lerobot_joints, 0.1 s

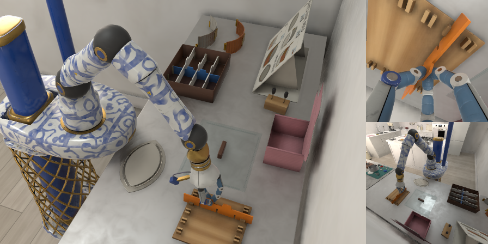R joints 21 38 10 103 -17 24 -89, 578 -131 60, 26 -8 -96, 2 100 -8, 0, tips 0 -9 146, 5 5 146, -6 5 145. Torso joints 587. Base. Camera 730 -776 1064, -25 66 -71, 94 35 -1
{"j1.pos": 21.4, "j2.pos": 38.2, "j3.pos": 9.9, "j4.pos": 103.4, "j5.pos": -17.1, "j6.pos": 23.9, "j7.pos": -88.9, "grip.pos": 0, "thumb_x.pos": 0.0, "thumb_y.pos": -9.0, "thumb_z.pos": 146.0, "index_x.pos": 4.6, "index_y.pos": 4.8, "index_z.pos": 145.6, "middle_x.pos": -5.5, "middle_y.pos": 4.8, "middle_z.pos": 144.9, "t1.pos": 587.4, "forward.pos": 0.0, "left.pos": 0.0, "turn_left.pos": 0.0}

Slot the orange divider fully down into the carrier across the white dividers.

{"j1.pos": 21.6, "j2.pos": 36.9, "j3.pos": 10.4, "j4.pos": 103.3, "j5.pos": -16.8, "j6.pos": 25.3, "j7.pos": -89.0, "grip.pos": 27, "thumb_x.pos": 0.0, "thumb_y.pos": 20.6, "thumb_z.pos": 124.7, "index_x.pos": -27.8, "index_y.pos": -16.4, "index_z.pos": 112.0, "middle_x.pos": 26.5, "middle_y.pos": -15.4, "middle_z.pos": 113.3, "t1.pos": 587.5, "forward.pos": 0.2, "left.pos": 0.0, "turn_left.pos": 0.0}
